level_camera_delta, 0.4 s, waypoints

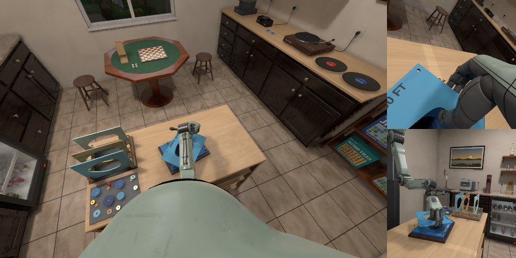R -12 872 594, 2 100 1, 39 -2 92, 48, tips 20 20 149, 31 88 150, 8 87 149, -14 52 67. Base. Camera 972, 0 81 59, 100 0 0

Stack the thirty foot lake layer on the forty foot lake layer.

R541500469499552499485t502531493i498484496m499487496r500500500 B500500500
